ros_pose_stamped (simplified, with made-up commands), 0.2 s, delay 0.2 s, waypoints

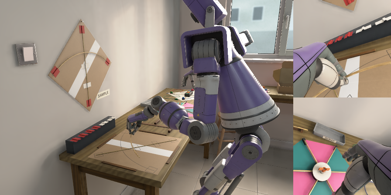R 335 -484 194, 0 0 -100, 89 -45 0, 96, tips 15 -12 123, 21 106 124, 4 106 125, -13 107 122. L 436 159 70, 25 4 -97, -85 -46 -24, 0, tips 15 -40 124, 16 -54 126, 6 -45 65, -11 -42 57. Base. Camera -157 1078 561, 46 -85 -27, -88 -47 -2
right_pose: {position: {x: 0.3355, y: -0.4841, z: 0.1945}, orientation: {x: 0.851, y: 0.525, z: 0.001, w: 0.001}}
right_gripper: {position: 0.0960}
right_thumb: {thumb_x: 0.0149, thumb_y: -0.0121, thumb_z: 0.1231}
right_index: {index_x: 0.0211, index_y: 0.1057, index_z: 0.1242}
right_middle: {middle_x: 0.0040, middle_y: 0.1063, middle_z: 0.1253}
right_ring: {ring_x: -0.0125, ring_y: 0.1067, ring_z: 0.1216}
left_pose: {position: {x: 0.4357, y: 0.1593, z: 0.0700}, orientation: {x: -0.850, y: 0.512, z: -0.096, w: 0.082}}
left_gripper: {position: 0.0000}
left_thumb: {thumb_x: 0.0148, thumb_y: -0.0396, thumb_z: 0.1244}
left_index: {index_x: 0.0162, index_y: -0.0538, index_z: 0.1261}
left_middle: {middle_x: 0.0063, middle_y: -0.0445, middle_z: 0.0647}
left_ring: {ring_x: -0.0106, ring_y: -0.0421, ring_z: 0.0570}
base: {forward: 0.0000, left: 0.0000, turn_left: 0.000}

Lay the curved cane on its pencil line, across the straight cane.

right_pose: {position: {x: 0.3355, y: -0.4844, z: 0.1947}, orientation: {x: 0.848, y: 0.531, z: 0.000, w: -0.001}}
right_index: {index_x: 0.0211, index_y: 0.1056, index_z: 0.1243}
right_ring: {ring_x: -0.0126, ring_y: 0.1067, ring_z: 0.1216}
left_pose: {position: {x: 0.4315, y: 0.2173, z: 0.0678}, orientation: {x: -0.921, y: 0.372, z: -0.069, w: 0.092}}
left_gripper: {position: 0.0007}
left_thumb: {thumb_x: 0.0158, thumb_y: -0.0486, thumb_z: 0.1214}
left_index: {index_x: 0.0181, index_y: -0.0437, index_z: 0.1225}
left_middle: {middle_x: 0.0063, middle_y: -0.0445, middle_z: 0.0646}
left_ring: {ring_x: -0.0107, ring_y: -0.0421, ring_z: 0.0569}
base: {forward: -0.0001, left: -0.0001, turn_left: 0.000}
